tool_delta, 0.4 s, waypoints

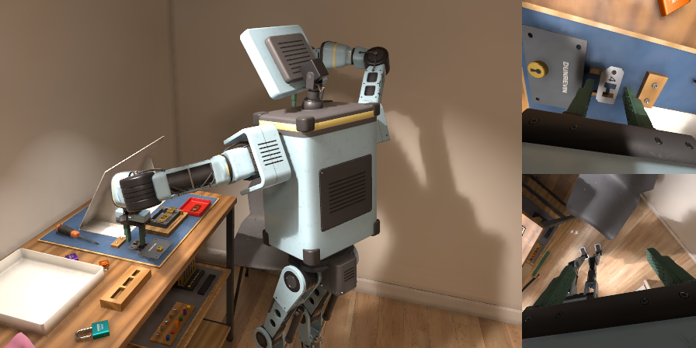R 209 469 1891, 0 100 0, 79 0 62, 110. L -422 840 1293, -1 100 1, -96 -1 28, 45. Base. Camera 1728, 1 40 92, 100 -3 0

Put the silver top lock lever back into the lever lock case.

R500500500500500500500 L500500507500500500500 B500500500
